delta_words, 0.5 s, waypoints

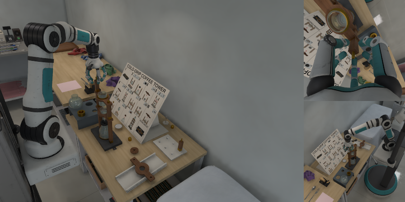R -312 594 1141, 2 100 -2, -56 3 83, 48, tips 0 -33 146, 30 -9 146, 18 25 146, -18 25 146, -29 -10 146. Base. Camera 1012, 3 54 84, 100 -6 0

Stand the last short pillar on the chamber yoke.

R right 41 up 67 near 13 open 5t500499501i503499501m502503500r498502500l497499501 B500500500
